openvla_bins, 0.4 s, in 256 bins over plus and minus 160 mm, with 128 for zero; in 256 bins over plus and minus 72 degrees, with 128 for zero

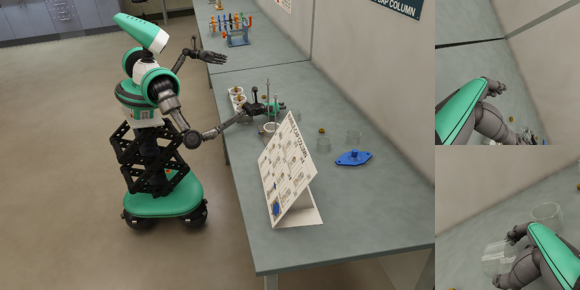R 319 -222 1797, 30 -18 94, 95 9 -28, 64, tips 15 6 125, 24 83 125, 6 86 125, -10 40 63, -21 39 57. L 9 -559 2044, 65 35 -67, -74 7 -67, 96, tips 15 12 123, 21 -106 124, 4 -106 125, -13 -107 122, -28 -104 102. Base. Camera 1740, -11 -81 -58

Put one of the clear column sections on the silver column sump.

113 109 111 120 125 126 131 128 128 128 128 128 128 128 128 128 128 128 125 128 129 125 128 128 128 128 128 128 255 128 128 128 128 128 128 128 128 128 128 128 128 128 128 128 128 128 128
